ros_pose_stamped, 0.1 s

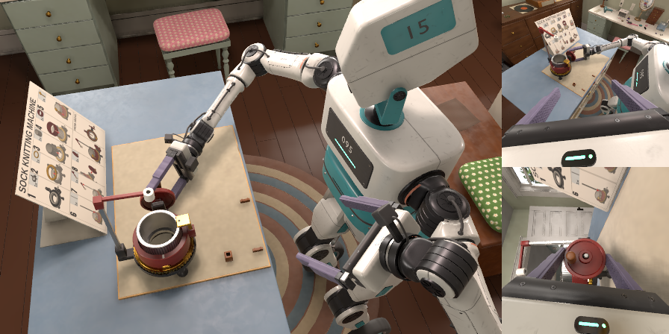R 608 -203 95, 75 66 -10, -17 4 -98, 98. L 338 228 430, 22 -73 -64, -86 -45 22, 128. Base. Camera 612 559 1161, -22 -57 -79, -93 38 -2
right_pose: {position: {x: 0.6079, y: -0.2027, z: 0.0945}, orientation: {x: -0.654, y: 0.353, z: -0.233, w: 0.627}}
right_gripper: {position: 0.0984}
left_pose: {position: {x: 0.3376, y: 0.2275, z: 0.4305}, orientation: {x: 0.798, y: -0.428, z: 0.300, w: 0.299}}
left_gripper: {position: 0.1280}
base: {forward: 0.0000, left: 0.0000, turn_left: 0.000}

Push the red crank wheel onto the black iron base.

right_pose: {position: {x: 0.6072, y: -0.2005, z: 0.0955}, orientation: {x: -0.654, y: 0.353, z: -0.233, w: 0.627}}
right_gripper: {position: 0.1164}
left_pose: {position: {x: 0.3376, y: 0.2281, z: 0.4306}, orientation: {x: 0.798, y: -0.428, z: 0.300, w: 0.299}}
